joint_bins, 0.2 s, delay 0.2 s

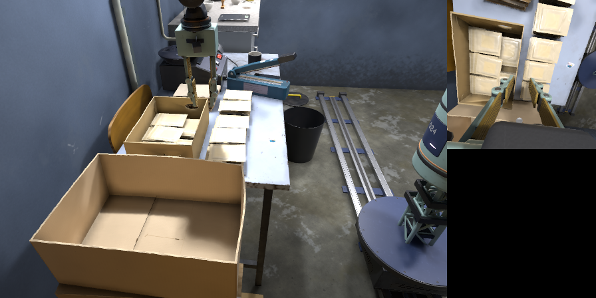R joints -3 52 75 -1 54 92, 962 42 948, -2 -1 -100, -100 -2 2, 47. Torso joints 143. Base. Camera 774 926 1409, 11 -79 -61, -99 -12 -2

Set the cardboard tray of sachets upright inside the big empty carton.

128 130 127 128 128 128 68 128 128 128 128
